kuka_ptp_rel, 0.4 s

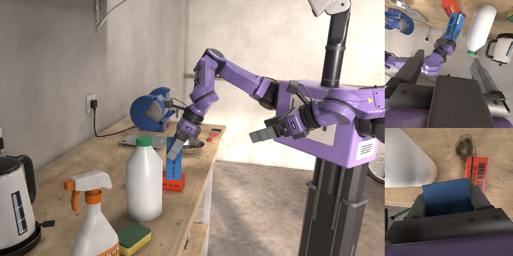R joints 123 31 56 98 62 87 69, 592 -178 167, 40 -24 -88, -53 -85 0, 64. L joints 158 59 32 125 -4 -32 138, 463 91 296, 29 -84 -46, 91 39 -14, 94. Torso joints 789. Camera 1122 706 547, -55 -79 -28, -83 56 4

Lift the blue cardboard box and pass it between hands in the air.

R: PTP_REL {A1 -3.23, A2 -3.88, A3 0.60, A4 -1.58, A5 -0.89, A6 -1.24, A7 2.94}
R: GRIP(59.0)
L: PTP_REL {A1 -0.05, A2 -0.10, A3 0.07, A4 -0.01, A5 0.02, A6 0.07, A7 0.00}
